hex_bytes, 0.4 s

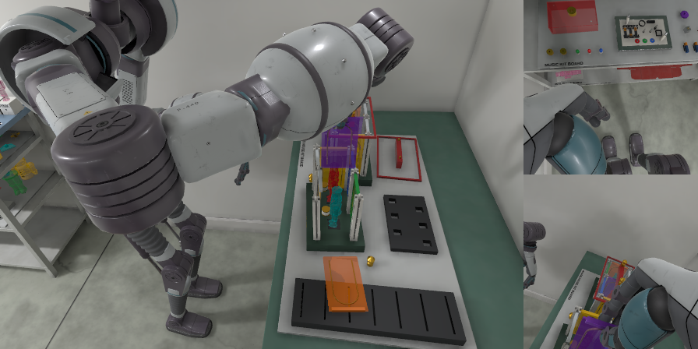R 151 451 707, -15 99 3, 26 1 96, 2, tips 21 44 153, 33 66 155, 9 68 155. L -205 848 1010, -63 66 -41, -71 -71 -4, 119, tips 21 14 152, 30 -130 154, 6 -130 154. Base. Camera 1635, -5 65 76, 100 7 0

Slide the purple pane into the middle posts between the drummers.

7EC80487E800800800FFF800800800800800800800800800800800800800800800000800800800800800800800800800800800800
